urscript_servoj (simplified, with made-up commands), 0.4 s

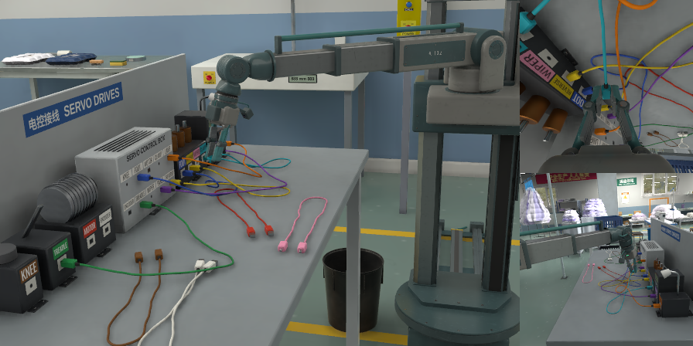R joints 50 90 161 162 0 -73 -26, 593 -653 89, 19 -22 -96, 43 90 -12, 14. Torso joints 634. Base. Camera 2114 -59 537, -91 -28 -30, -28 96 -4
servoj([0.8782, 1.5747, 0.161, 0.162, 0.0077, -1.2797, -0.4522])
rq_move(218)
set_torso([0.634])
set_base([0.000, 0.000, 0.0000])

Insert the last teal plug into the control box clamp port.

servoj([0.8274, 1.6186, 0.172, 0.173, -0.0729, -1.3118, -0.0559])
rq_move(255)
